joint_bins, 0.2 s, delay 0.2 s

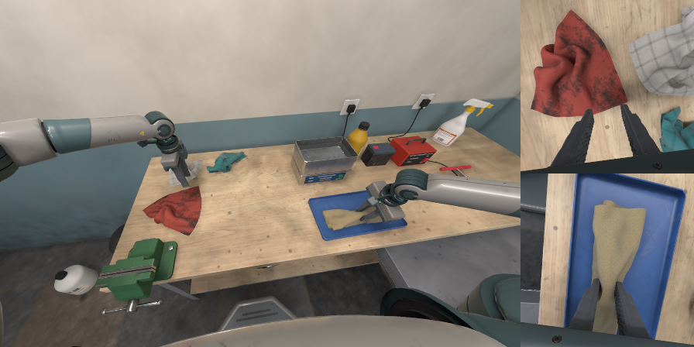R joints 70 85 -101 126 61 -60 -41, 416 -468 946, 17 0 -98, 98 1 17, 25. L joints 92 38 -108 93 -89 73 -35, 642 232 1021, 0 0 -100, 100 1 0, 46. Torso joints 859. Base. Head -8 48. Camera 133 -12 1582, 66 -9 -75, -14 -99 0

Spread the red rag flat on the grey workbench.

129 127 129 127 131 124 127 82 128 128 128 128 128 128 128 92 128 128 128 128 128 128
